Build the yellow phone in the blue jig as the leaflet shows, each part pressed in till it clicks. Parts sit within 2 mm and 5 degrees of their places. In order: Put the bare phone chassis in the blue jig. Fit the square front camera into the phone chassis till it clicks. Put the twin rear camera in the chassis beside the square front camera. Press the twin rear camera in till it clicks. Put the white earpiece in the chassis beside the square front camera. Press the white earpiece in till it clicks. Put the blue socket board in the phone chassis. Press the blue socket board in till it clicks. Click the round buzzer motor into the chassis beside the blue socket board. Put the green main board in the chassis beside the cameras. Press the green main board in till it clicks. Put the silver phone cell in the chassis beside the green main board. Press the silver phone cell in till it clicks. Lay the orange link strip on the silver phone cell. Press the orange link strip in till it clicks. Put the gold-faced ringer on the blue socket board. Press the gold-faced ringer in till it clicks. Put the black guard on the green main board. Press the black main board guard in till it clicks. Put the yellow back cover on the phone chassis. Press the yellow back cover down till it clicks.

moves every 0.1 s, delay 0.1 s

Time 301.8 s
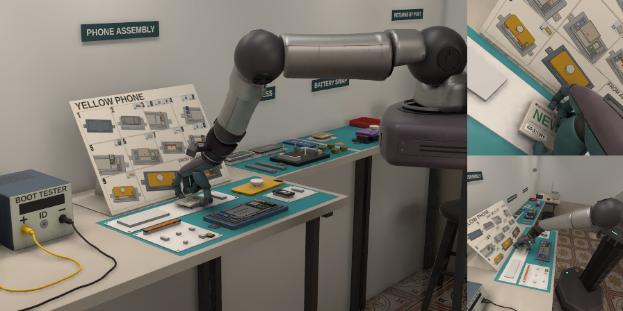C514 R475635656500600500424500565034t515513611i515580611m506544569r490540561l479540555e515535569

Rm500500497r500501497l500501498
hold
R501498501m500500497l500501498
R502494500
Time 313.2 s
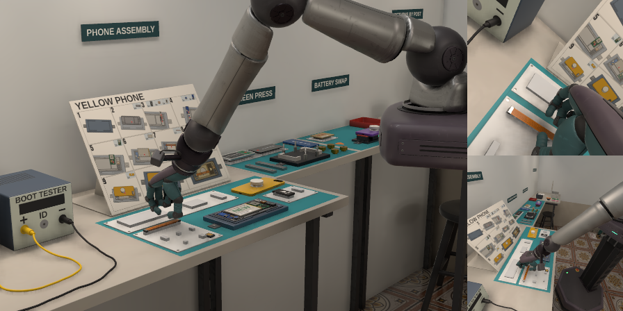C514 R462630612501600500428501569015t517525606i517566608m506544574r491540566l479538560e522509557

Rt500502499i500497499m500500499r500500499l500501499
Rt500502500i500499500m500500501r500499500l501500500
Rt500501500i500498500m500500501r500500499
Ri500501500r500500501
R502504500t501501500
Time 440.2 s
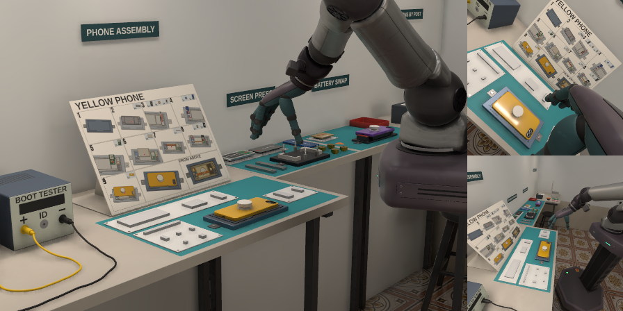C514 R526586627500600500416500554096t515487623i521603625m504606626r487607622l472604602e551505533

done
